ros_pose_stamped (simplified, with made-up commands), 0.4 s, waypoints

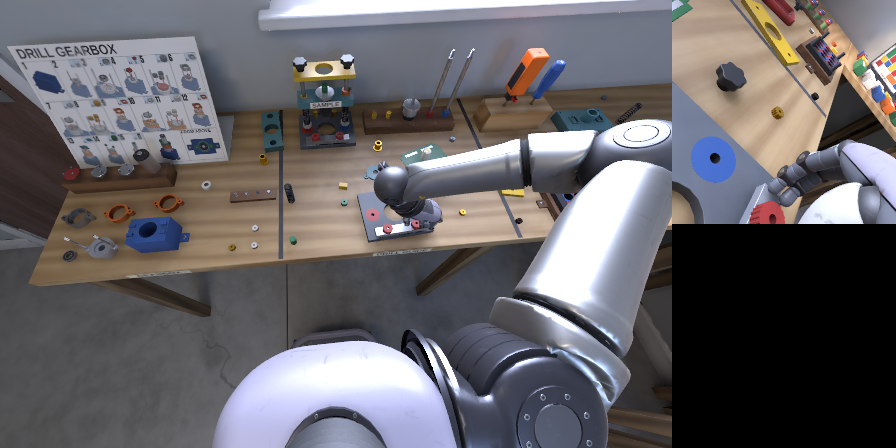R 389 -236 42, 0 1 -100, -7 -100 -1, 34, tips 12 16 104, 20 62 106, 6 63 105, -8 34 55. Base. Head -6 63. Camera 114 -8 615, 45 -4 -89, -10 -99 0
pose: {position: {x: 0.3892, y: -0.2356, z: 0.0421}, orientation: {x: -0.999, y: 0.034, z: -0.001, w: 0.003}}
gripper: {position: 0.0341}
thumb: {thumb_x: 0.0122, thumb_y: 0.0160, thumb_z: 0.1045}
index: {index_x: 0.0200, index_y: 0.0623, index_z: 0.1057}
middle: {middle_x: 0.0056, middle_y: 0.0629, middle_z: 0.1051}
ring: {ring_x: -0.0081, ring_y: 0.0337, ring_z: 0.0554}
base: {forward: 0.0000, left: 0.0000, turn_left: 0.000}
head: {pan: -0.100, tilt: 1.098}

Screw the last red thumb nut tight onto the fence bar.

pose: {position: {x: 0.3890, y: -0.2345, z: 0.0422}, orientation: {x: -0.865, y: -0.502, z: 0.001, w: 0.004}}
gripper: {position: 0.0342}
thumb: {thumb_x: 0.0124, thumb_y: 0.0152, thumb_z: 0.1045}
index: {index_x: 0.0200, index_y: 0.0622, index_z: 0.1057}
middle: {middle_x: 0.0055, middle_y: 0.0638, middle_z: 0.1052}
ring: {ring_x: -0.0081, ring_y: 0.0337, ring_z: 0.0555}
base: {forward: 0.0000, left: 0.0001, turn_left: 0.000}
head: {pan: -0.099, tilt: 1.096}
